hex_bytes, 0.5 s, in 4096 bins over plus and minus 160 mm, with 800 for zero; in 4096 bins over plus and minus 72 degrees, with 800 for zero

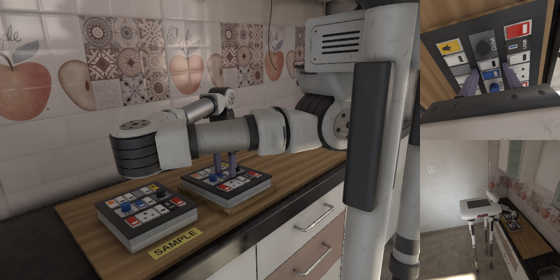R 24 323 786, 0 100 0, 66 0 -75, 51. Base. Camera 1219, -2 27 96, 100 7 0

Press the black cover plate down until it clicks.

80C8018C4800800800884800800800
